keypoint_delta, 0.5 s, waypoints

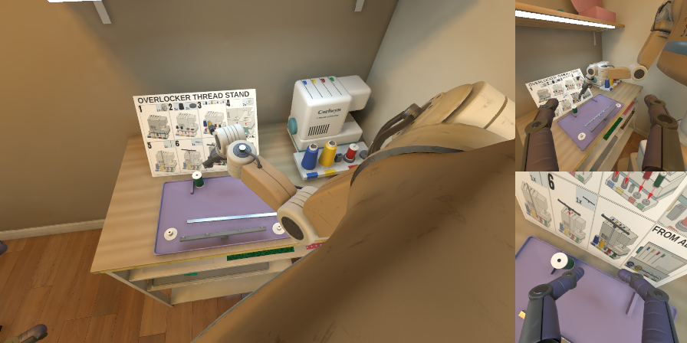R -130 612 529, -26 86 43, 84 -1 54, 51, tips 0 -34 146, 0 33 147. L -320 332 64, 65 13 74, 75 2 -66, 126, tips 0 75 146, 0 -74 147. Base. Head -48 52. Camera 724, 0 79 62, 100 0 0

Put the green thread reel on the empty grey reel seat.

R429517475480492486475493508t500500500i500500500 L499500500 B500500500
